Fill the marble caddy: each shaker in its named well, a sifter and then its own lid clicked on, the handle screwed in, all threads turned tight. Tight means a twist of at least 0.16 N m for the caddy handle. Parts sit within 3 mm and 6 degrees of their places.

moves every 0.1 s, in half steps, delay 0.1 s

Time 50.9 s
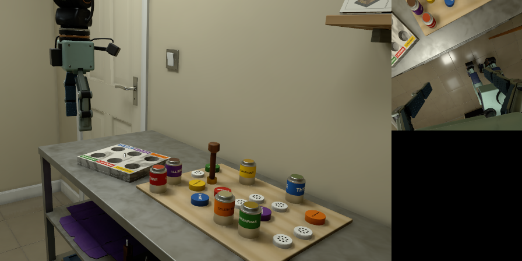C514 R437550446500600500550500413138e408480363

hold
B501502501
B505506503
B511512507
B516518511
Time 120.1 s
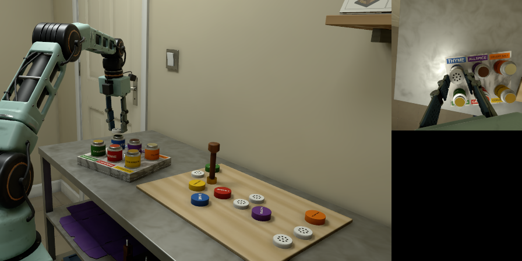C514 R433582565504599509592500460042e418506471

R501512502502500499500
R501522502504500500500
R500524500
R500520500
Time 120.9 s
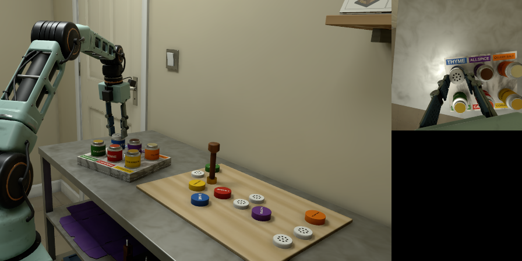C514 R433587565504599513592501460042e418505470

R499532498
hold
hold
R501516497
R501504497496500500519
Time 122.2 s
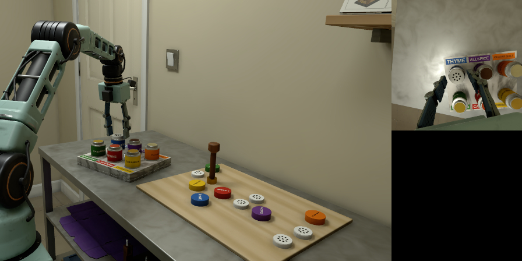C514 R433586564504599511592501460061e418505470

R532464483500508500500
R550474471498514501500
R571484459498522501500
R581488452500528500500
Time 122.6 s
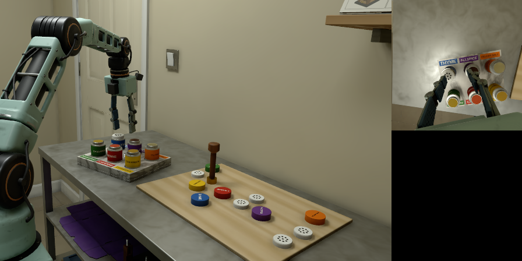C514 R444580558505599510587501450061e421501465

R587492451500532500500
R584494453498534501500
R578498454498534501500
R578500454498534501500
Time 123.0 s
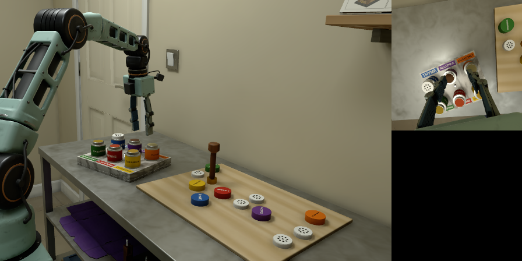C514 R462578548507599509571501430061e426498460

R574500456500534500500
R572500457499534498500
R574502459497534499500
R575506458498534501500
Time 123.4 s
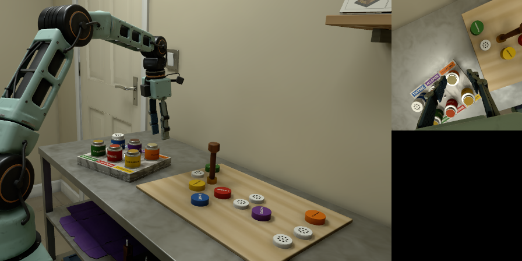C514 R478578538509599506551501414061e430497458

R577512457500534500500
R579514453499534498500
R582524454499534498500
R579534456500532500500
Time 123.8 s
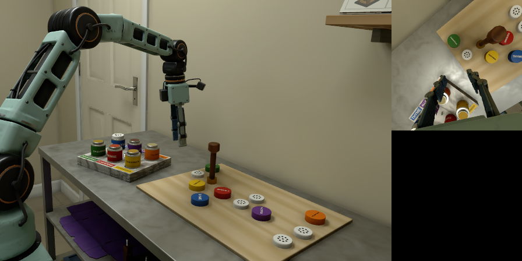C514 R496582528510599503526500404061e436499457

R566548462498528501500
R549556472499522498500e517520516
R530560484499514498500e509518515
R513552494500508500500e506514513
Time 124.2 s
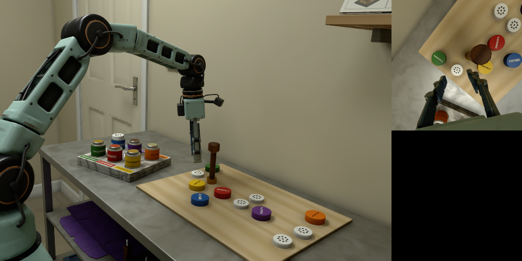C514 R507594522510599501510500400061e441503460

R503530498
hold
hold
R500500500
